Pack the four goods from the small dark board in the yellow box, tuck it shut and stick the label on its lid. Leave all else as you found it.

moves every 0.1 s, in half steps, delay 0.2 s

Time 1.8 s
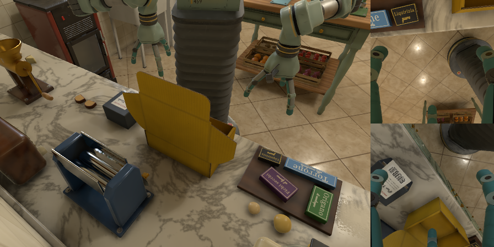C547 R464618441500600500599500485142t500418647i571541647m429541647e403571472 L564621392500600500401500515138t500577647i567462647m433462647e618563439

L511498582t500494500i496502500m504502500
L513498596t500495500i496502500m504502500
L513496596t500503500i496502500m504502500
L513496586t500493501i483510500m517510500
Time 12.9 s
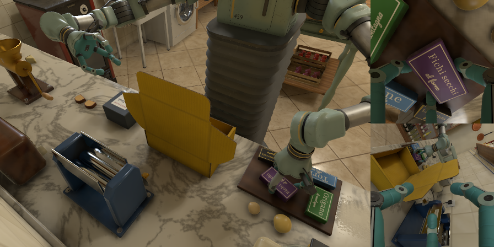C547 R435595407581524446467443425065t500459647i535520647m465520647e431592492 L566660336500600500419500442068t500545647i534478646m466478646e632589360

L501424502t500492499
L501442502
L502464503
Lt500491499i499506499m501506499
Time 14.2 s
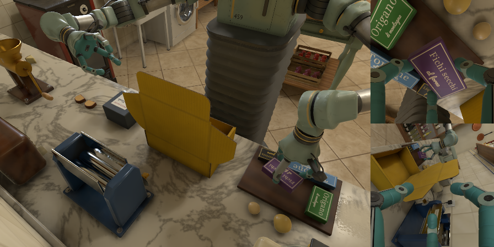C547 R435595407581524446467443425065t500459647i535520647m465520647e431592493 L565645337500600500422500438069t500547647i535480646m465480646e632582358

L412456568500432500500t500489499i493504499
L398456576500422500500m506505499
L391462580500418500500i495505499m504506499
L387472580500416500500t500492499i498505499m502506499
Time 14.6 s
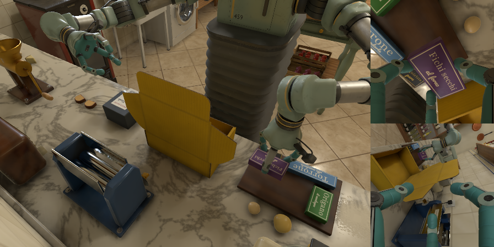C547 R435595407581524446467443425065t500459647i535520647m465520647e431592493 L554640345500600500443500418067t500546646i533478646m467478646e625582357

L385482581500416500500t500494499i500504499m500505499e373532505
L384490579500414500500t500495500i501504500m499504500e370530511
L384496579500414500500i502503500m499503500e370514516
L384496579501414502500t500494499i500504500m501504499e370500520
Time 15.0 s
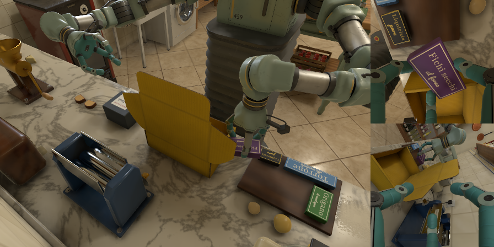C547 R434595407581524446467443425065t500459647i535520647m465520647e431592493 L533636359501600500491500400068t500546647i533478646m466478646e602586356

L382496580501416502500t500492498i499505499m502505499e373492525
L382496580501416502500e371490533
L384498579500416500500t500492499i497504499m503504499e374492541
L385500576498418501500e371490550
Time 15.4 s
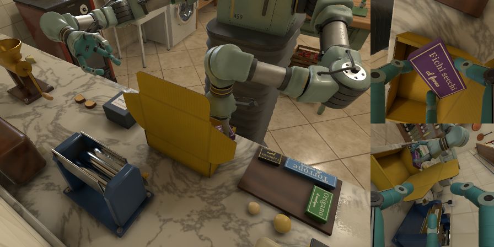C547 R434595407581524446467443425065t500459647i535520647m465520647e431592493 L513636372501600500538500407068t500546646i533479646m466479646e582586360

L390506573498422501500e380498556
L401522565498432501500e397506558
L416544551501446502500e415522557
L441568537501464502500e436532549
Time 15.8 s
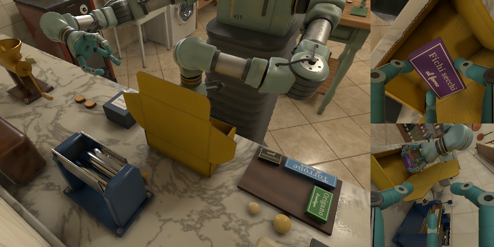C547 R434596407581524446467443425065t500459647i535520647m465520647e431592493 L497637382501600500570499429068t500546647i533478646m467478646e567584365

L462588522501480502500e460542539
L481594511e478544529
L493586504e489550525
L501568502i498504500e495544519
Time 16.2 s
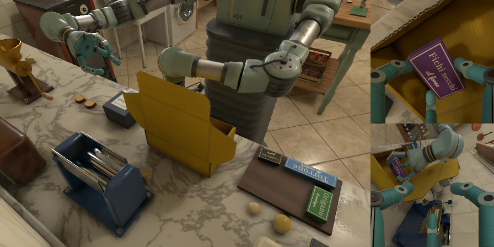C547 R434595407581524446467443425065t500459647i535520647m465520647e431592493 L486650388501600501583500445068t500546647i533478646m467478646e555590374

L504546502m502505500e496532514
L503526501498500501500t500496500i499502500m501502500
L503512501t500501500i500500499m501500500
Lt500501500i501499500m499499500
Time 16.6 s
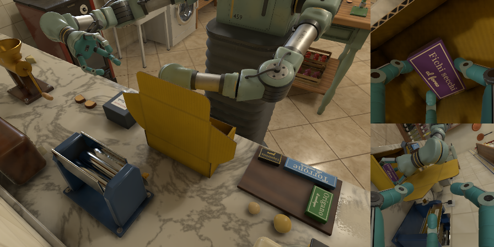C547 R434595407581524446467443425065t500459647i535520647m465520647e431592493 L486660388500600500584500445068t500546647i533478646m467478646e555596376

Lt500503500i503499500m497499500
Lt500503500i504498500m496498500
Lt500507500i510496500m490496500
Lt500509500i513494501m487494501
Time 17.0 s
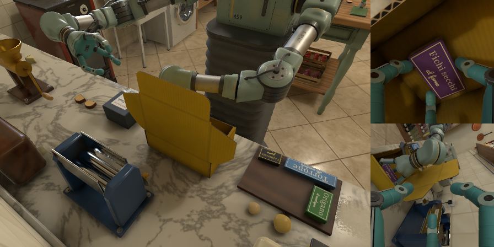C547 R434595407581524446467443425065t500459647i535520647m465520647e431592493 L485661388500600500584500445074t500549647i535477646m465477646e555596377

Lt500506500
Li506498500m493498500
Li503500500
hold
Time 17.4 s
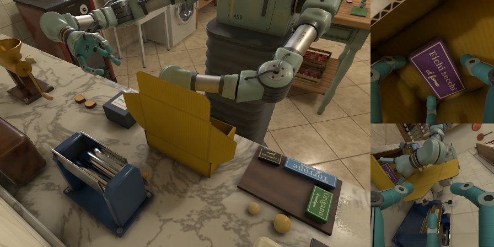C547 R434595407581524446467443425065t500459647i535520647m465520647e431592493 L485660388500600500584500445096t500557647i548471647m453471647e555596377

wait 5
L505498501
hold
hold
hold
L504486500
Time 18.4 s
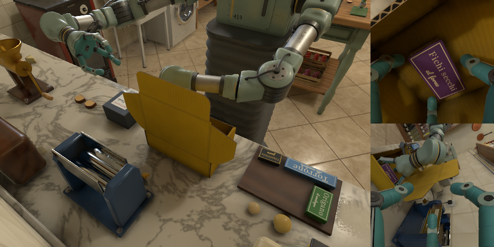C547 R434595407581524446467443425065t500459647i535520647m465520647e431592493 L486661388500600500584500445098t500557647i549472647m451471647e555597376

L506470499
L510442497
L516420495t500498500i499500500m501501500
L531402489t500495500i495503500m506503500
L549398481t500499500i500500499m500501500
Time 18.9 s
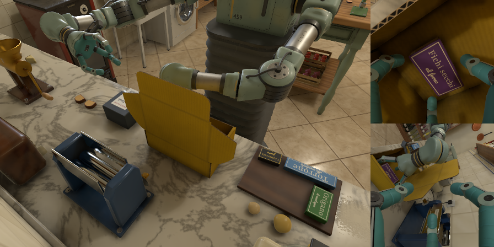C547 R434595407581524446467443425065t500459647i535520647m465520647e431592493 L486655388500600500584500445098t500557647i549472647m451471647e556592374

L570412466i501500500m499500500
L590434452i502499500m498499500
L606460440
L617480431
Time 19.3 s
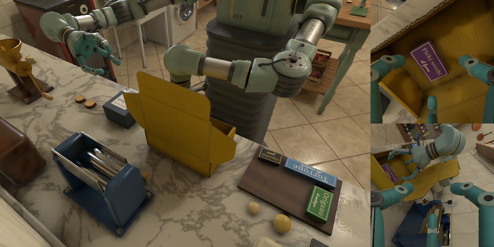C547 R434595407581523446467443425065t500459647i535520647m465520647e431592493 L494641384500600500584500445095t500555647i548472647m452473647e565583366

L623492426
L624496423
L624498423
L624500423
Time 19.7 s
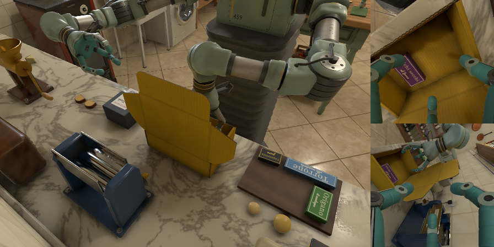C547 R434595407581524446467443425065t500459647i535520647m465520647e431592493 L512637373500600500584500445095t500556647i548472647m452473647e584582358

L623502421
L620506421
L619510419
L619512419500502500500
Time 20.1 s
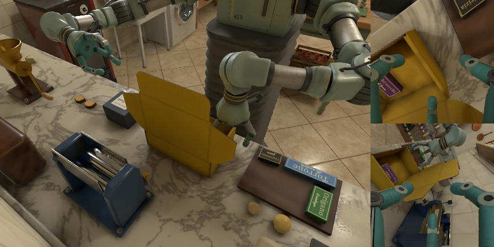C547 R434595407581524446467443425065t500459647i535520647m465520647e431592493 L529637362500600500584500445095t500556647i548472647m452472647e600581355

L618514417
L618516417
L617516415
L617518415
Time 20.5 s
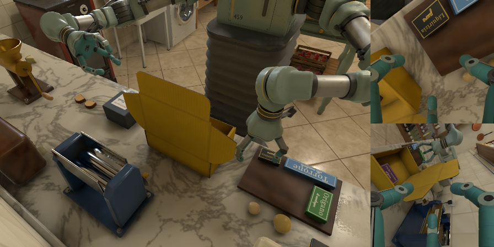C547 R435595407581524446467443425065t500459647i535520647m465520647e431592493 L550640347500600500583500444095t500556647i548472647m452472647e623580356

L616520416
L615524419
L607526426
L595524433
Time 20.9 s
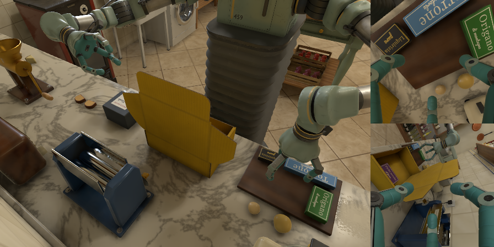C547 R435595407581524446467443425065t500459647i535520647m465520647e431592493 L567643334500600500583500444095t500556647i548472647m452472647e633579358

L572518449
L550512466
L527506482
hold
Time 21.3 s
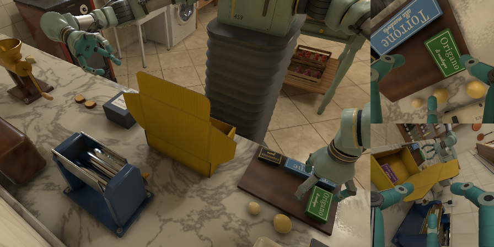C547 R435595407581524446467443425065t500459647i535520647m465520647e431592492 L583647322500600500583501444095t500556647i548472647m452472647e642580362

L504498500
hold
hold
hold
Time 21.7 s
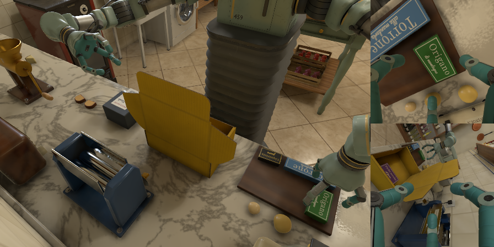C547 R435595407581524446467443425065t500459647i535520647m465520647e431592492 L586648320500600500583500444095t500556647i548472647m452472647e643580362

hold
L499498503
L498498504
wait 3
L501496502
hold
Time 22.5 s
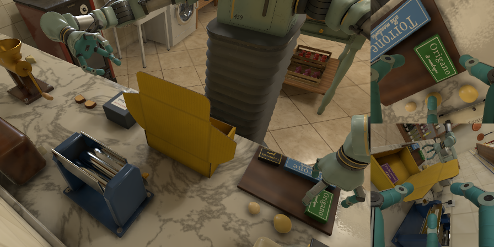C547 R435595407581524446467443425065t500459647i535520647m465520647e431592492 L585648321500600500583500444095t500556647i548472647m452472647e643580362

L501500502
L501508502
L500522504
L500536504500502500500
L500548504
L501552502
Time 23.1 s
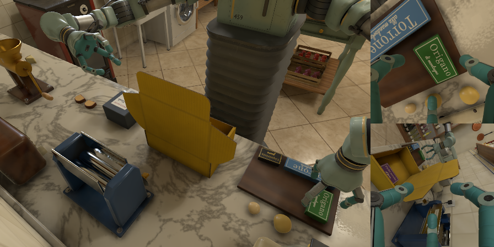C547 R435595407581524446467443425065t500459647i535520647m465520647e431592492 L585651321500600500583500444095t500556647i548472647m452472647e642581362

L501546502t500492500i493504500m507504500
L501534502t500488500i490506500m510506500
L501520502t500489500i490506500m510506500
Lt500499500i497501500m503501500
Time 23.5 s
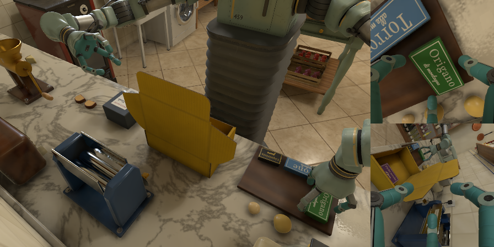C547 R435595407581524446467443425065t500459647i535520647m465520647e431592492 L585659321500600500583500444088t500551647i545474647m455474647e641584362

Lt500496499i494504499m506504499
Lt500492498i490506498m510506498
Lt500490498i488507498m512507498
Lt500489498i490507498m511507498
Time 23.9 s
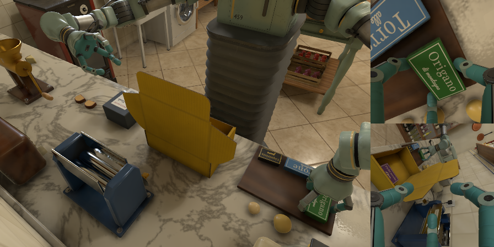C547 R435595407581524446467443425065t500459647i535520647m465520647e431592492 L585661321500600500583500444070t500545646i536479646m464478646e641586362

Lt500488498m507507498
Lt500489499i496507499m504507499
L504488502t500491499i498506499m502507499
L504472502t500492499i499506500m500506500
L501450502t500492499i501505500m499506500
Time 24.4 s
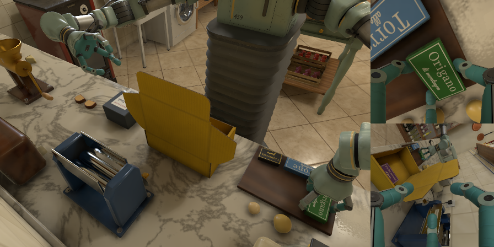C547 R435595407581524446467443425065t500459647i535520647m465520647e431592492 L585661321500600500583500444064t500544646i532479646m469479646e641586362

L501428502t500493499m499505500
L499422503i502505500m498505500
L501432502
L501454502
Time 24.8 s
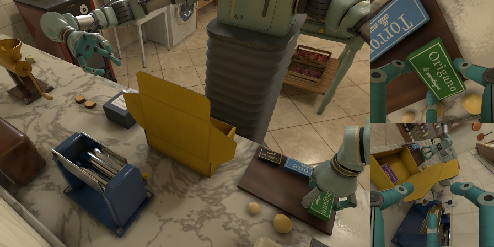C547 R435595407581524446467443425065t500459647i535520647m465520647e431592492 L585655321500600500583500444065t500545647i533479646m467480646e642583362

L501474502
Lm499505499
hold
hold
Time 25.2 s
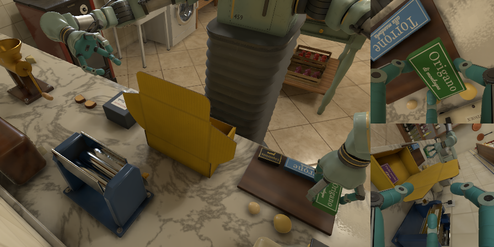C547 R435595407581524446467443425065t500459647i535520647m465520647e431592492 L585646320500600500583500444066t500545647i533479646m467480646e643579362

L493496511t500492499i500506500m499506500
L482494520t500491499m500506500
L458488536i500506499
L437484551i501506499
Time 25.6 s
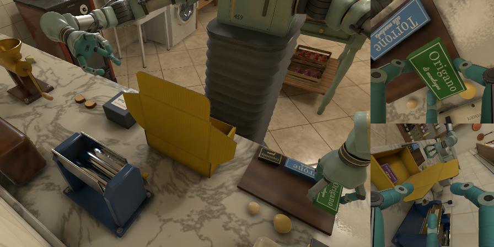C547 R435595407581524446467443425065t500459647i535520647m465520647e431592492 L585646321500600500583500444066t500545647i533480646m467480646e643579362

L415478568i501505499m499505499
L399476580t500492499
L391474587
L388474591t500491499
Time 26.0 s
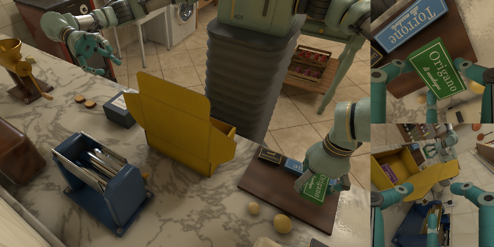C547 R435595407581524446467443425065t500459647i535520647m465520647e431592492 L576644327500600500583500444065t500545647i533480646m468480646e639579360

L388474591t500490498i500506499m500506499
L388476591500498500500i499507499m501507499
L386480587
L384484584
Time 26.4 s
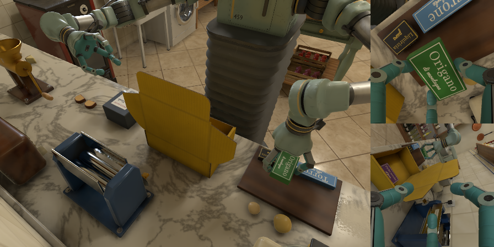C547 R435595407581524446467443425065t500459647i535520647m465520647e431592492 L556640343500600500583500444065t500545647i533480646m468480646e624580356

L382488580t500489498
L381492578
L379496578i499507499
L380498577
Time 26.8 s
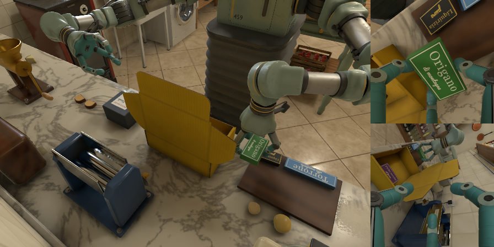C547 R435595407581524446467443425065t500459647i535520647m465520647e431592493 L537638356500600500583500444065t500545647i533480646m468481646e605581355

L383504573
L390514569
L404534558
L425556546
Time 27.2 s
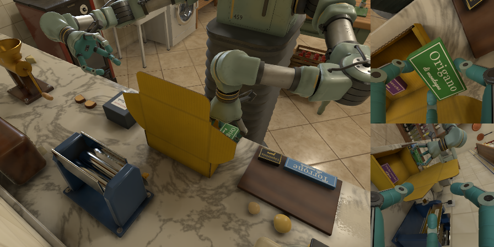C547 R434595407581524446467443425065t500459647i535520647m465520647e431592493 L517638368501600500583499445065t500545647i533480646m468481646e584583358

L450578529
L472592516
L490592506
L497580502
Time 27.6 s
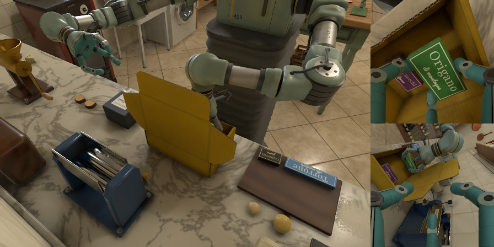C547 R434595407581524446467443425065t500459647i535520647m465520647e431592493 L505645375501600500583499444065t500545647i533480646m468480646e575587363

L503560501
L503540501t500492499i499504500m501504500
L503520501t500497500i500502500m500502500
Lt500501500i501500500m499500500
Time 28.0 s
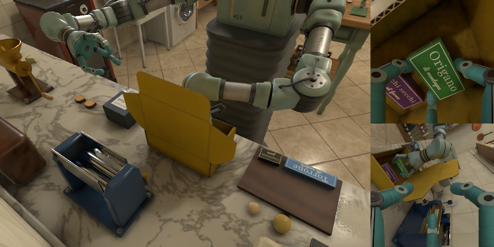C547 R434595407581524446467443425065t500459647i535520647m465520647e431592493 L504660376500600500583500444065t500545647i533480646m468480646e573597366

L503502501t500502500i502499500m498499500
Lt500503500i503498500m497498500
Lt500504500i504498500m496498500
Lt500511500i513493501m487493501
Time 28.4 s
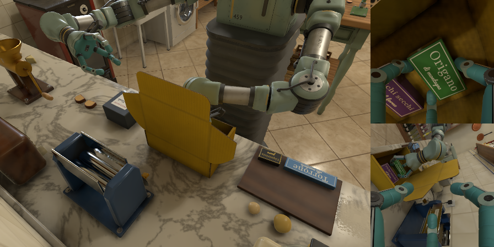C547 R434595407581524446467443425065t500459647i535520647m465520647e431592493 L503663376500600500583500444069t500548647i534479646m467479646e573598366

Lt500507500m487494501
L504496502t500503500i510496500
hold
hold
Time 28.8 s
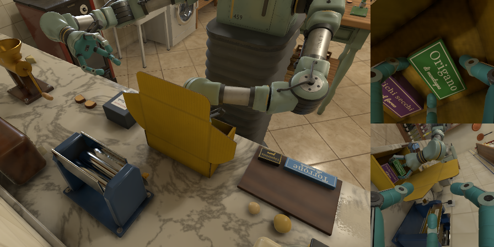C547 R434595407581524446467443425065t500459647i535520647m465520647e431592493 L503663376500600500583500444092t500557647i545473647m455473647e573598366

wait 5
L504498500
hold
hold
L504498500
hold
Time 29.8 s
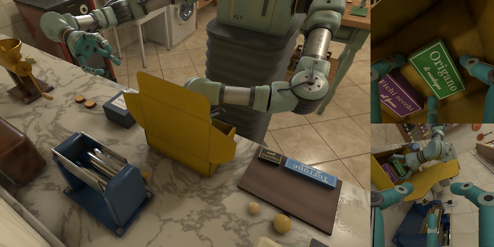C547 R434595407581524446467443425065t500459647i535520647m465520647e431592493 L504663376500600500583500444095t500556647i548473646m452473647e574598366

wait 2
L503486501
L504472500
L506446499
L512422497500504500500t500495500i496502500m503502500
L524400493500512500500i495502500m504502500
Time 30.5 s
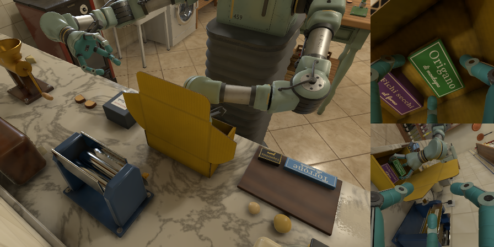C547 R434595407581524446467443425065t500459647i535520647m465520647e431592493 L504659375500600500583500444095t500556647i548473646m452473647e574596365

L540392488500524500500t500495500i495502500m504502500
L562402483500538500500t500496500i496502500m504502500
L585422476500550500500t500499500m502501500
L606450468500558500500t500495499i493504499m507504499
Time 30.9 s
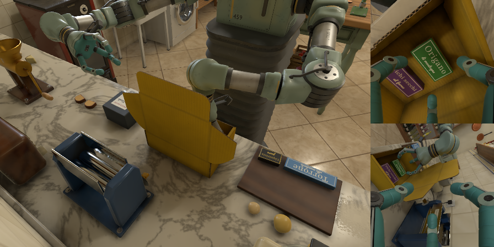C547 R434595407581523446467443425065t500459647i535520647m465520647e431592493 L509644374500600500577500436084t500550647i543475646m456475647e579585361

R505496501 L622472463500562500500t500499500i498501500m502501500
L632490460500562500500t500494499i494504499m506504499
L636498460502564499500t500501500i502499500m498499500
L636506460502564499500t500501500
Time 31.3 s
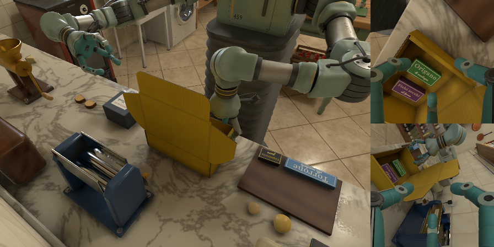C547 R434595407581524446467443425065t500459647i535520647m465520647e431592493 L527637368499600499551500414075t500547646i539478646m461477646e597578355

L635510458499564498500i504498501
L634514459500564500500
L635516458500564500500
L635518458500564500500
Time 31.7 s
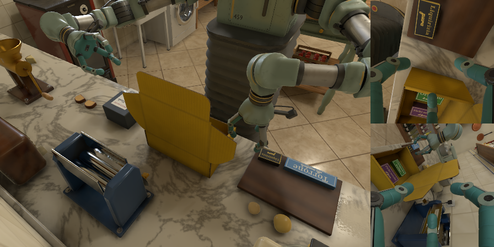C547 R434595407581524446467443425065t500459647i535520647m465520647e431592493 L546639362500600500522500403079t500547646i541477646m459476646e613576355

L635520461500564500500
L634522459499564498500
L630526461499562498500
L620526464499558498500
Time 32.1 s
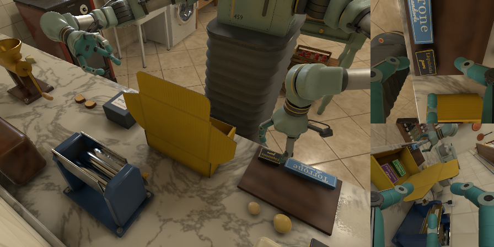C547 R435595407581524446467443425065t500459647i535520647m465520647e431592493 L567642355499600500487500401079t500547646i542476647m459476646e635574358

L606526468500552500500
L581520476500540500500
L555514484500528500500
L531506494
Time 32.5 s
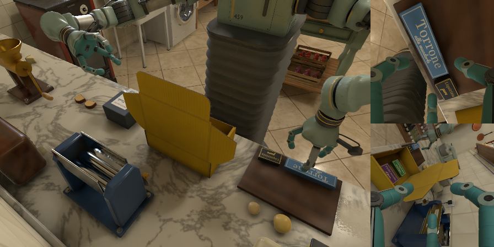C547 R435595407581524446467443425065t500459647i535520647m465520647e431592492 L588647348500600500454500411079t500547646i542476647m459476646e655573367

hold
hold
hold
L501498502
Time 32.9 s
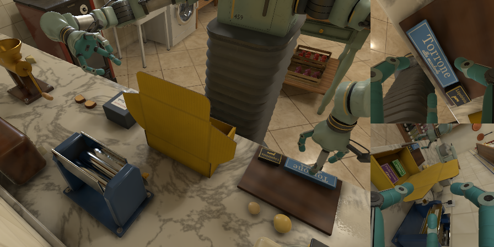C547 R435595407581524446467443425065t500459647i535520647m465520647e431592492 L591648347500600500448500414079t500547646i542476647m459476646e657573369

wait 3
L498498501
hold
L499498503
hold
hold
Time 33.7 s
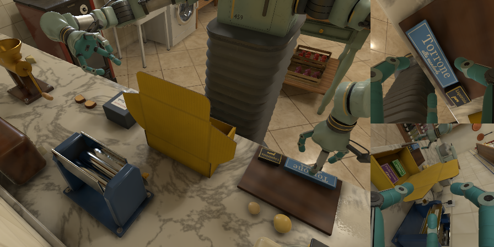C547 R435595407581524446467443425065t500459647i535520647m465520647e431592492 L591648347500600500448500414079t500547646i542476647m459476646e657573368

L501504502
L503514501500502500500
L504530500
L506544499
L504552500
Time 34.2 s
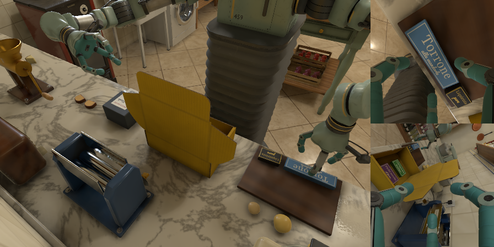C547 R435595407581524446467443425065t500459647i535520647m465520647e431592492 L591650347500600500448500415079t500547646i542476647m459476646e657573368

L504552502t500496500i496502500m504502500
L503540501t500488500i490506500m510506500
L501526502t500488500i490506500m510506500
L501514502t500496500i497502500m503502500
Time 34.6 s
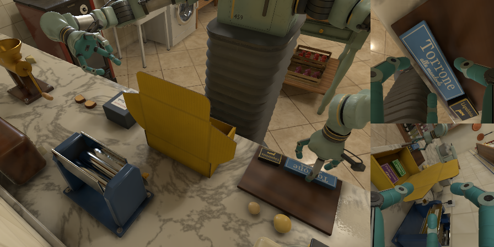C547 R435595407581524446467443425065t500459647i535520647m465520647e431592492 L592658347500600500448500415075t500545646i540477647m461477646e656576368

Lt500498499i496502499m504502499
Lt500495499i492504498m507504498
Lt500492498i490506497m510506497
hold
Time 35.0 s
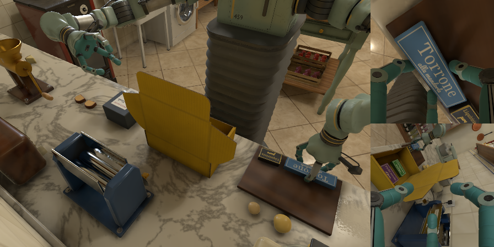C547 R435595407581524446467443425065t500459647i535520647m465520647e431592492 L592661347500600500448500415059t500537646i532481646m468481646e655578368

Lt500490498i493507498m508506498
L500496500t500489498m506506499
L500494500m505507499
L501480502t500490498i495507498m504507499
L501462502
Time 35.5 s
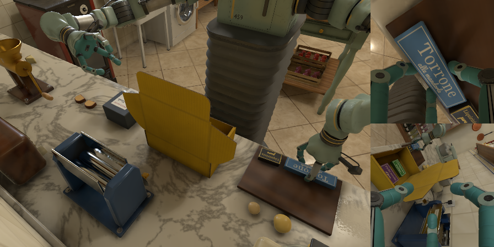C547 R435595407581524446467443425065t500459647i535520647m465520647e431592492 L592661347500600500448500415050t500536646i527483645m474483645e655578368

L501436502e504470500
L501420502i496508498m504508498
L499424503
L502442503
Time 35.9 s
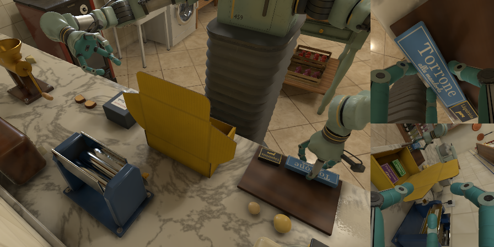C547 R435595407581524446467443425065t500459647i535520647m465520647e431592492 L592655347500600500448500415050t500536647i527483646m474483646e657574368

L502466503
L501482502
Li497507498m503508498
hold
